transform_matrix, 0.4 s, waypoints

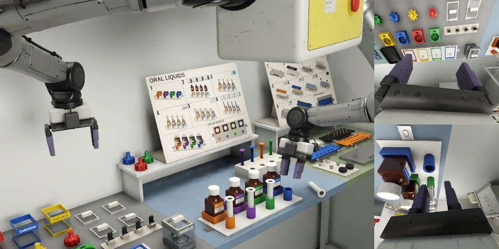R 166 -335 953, 2 36 -93, -100 1 -2, 33. L 472 231 1159, 0 0 -100, -47 -88 0, 94. Base. Camera -389 795 1486, 63 -73 -28, -77 -64 -5
right matrix: 0.003 -1.000 0.022 0.166 -0.934 0.005 0.357 -0.335 -0.357 -0.022 -0.934 0.953; gripper: 0.033
left matrix: 0.882 -0.471 0.005 0.472 -0.471 -0.882 0.000 0.231 0.004 -0.002 -1.000 1.159; gripper: 0.094
base: 0.000 0.000 0.000

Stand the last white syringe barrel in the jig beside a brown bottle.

right matrix: 0.506 -0.850 0.147 0.139 -0.825 -0.527 -0.203 -0.416 0.250 -0.018 -0.968 0.936
left matrix: 0.882 -0.471 0.005 0.472 -0.471 -0.882 0.001 0.231 0.004 -0.003 -1.000 1.158
